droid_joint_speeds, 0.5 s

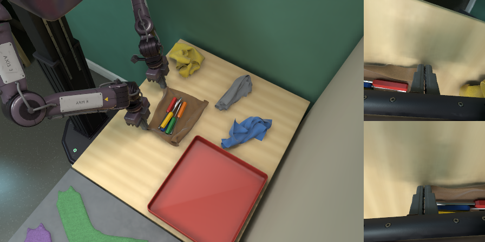R joints 33 28 -86 84 -33 -53 102, 377 -69 828, 26 0 -97, -19 98 -5, 2. L joints -12 28 -41 96 -1 -57 61, 327 138 826, 26 0 -97, -19 98 -5, 2. Torso joints 947. Base. Camera 799 -510 1957, -24 42 -88, 85 53 2

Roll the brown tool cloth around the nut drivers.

[-0.03, 0.04, -0.02, 0.06, 0.06, -0.03, 0.02, 1.00, 0.00, 0.02, -0.03, 0.03, 0.02, -0.02, -0.02, 1.00, 0.000, 0.000, 0.000, 0.000]
